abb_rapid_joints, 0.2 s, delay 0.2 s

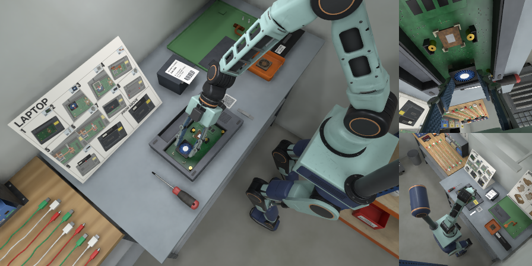R joints -5 34 17 119 64 29 54, 436 311 53, 3 61 -79, -100 5 0, 53. Torso joints 356. Base. Camera 179 574 884, 27 -36 -89, -79 -61 0
MoveAbsJ [-5.2,33.9,16.5,118.5,63.7,29.3,53.5], vmax, fine, tool0;
g_MoveTo 52.8;
Set_torso [355.6];
Set_base [0.0,0.0,0.0];

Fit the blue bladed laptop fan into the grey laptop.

MoveAbsJ [-5.9,34.3,16.6,118.0,63.6,29.0,54.1], vmax, fine, tool0;
g_MoveTo 48.1;
Set_base [0.0,0.2,0.0];
